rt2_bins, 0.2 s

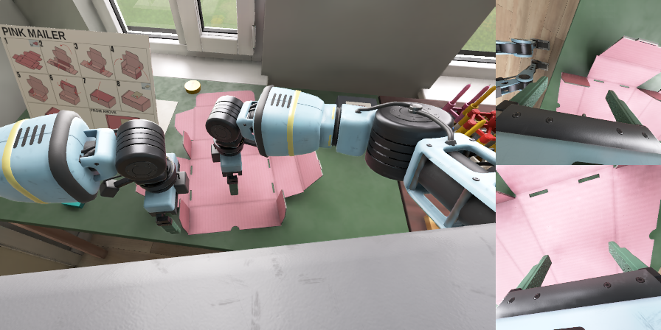R 498 -1 36, 0 0 -100, -100 1 0, 108. L 392 131 99, 1 0 -100, 100 -1 1, 110. Base. Head -6 58. Camera 160 -7 604, 53 -6 -85, -10 -99 0

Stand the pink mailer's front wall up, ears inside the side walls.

0 128 129 121 128 128 128 4 129 128 120 128 128 128 0 128 128 128 128 128
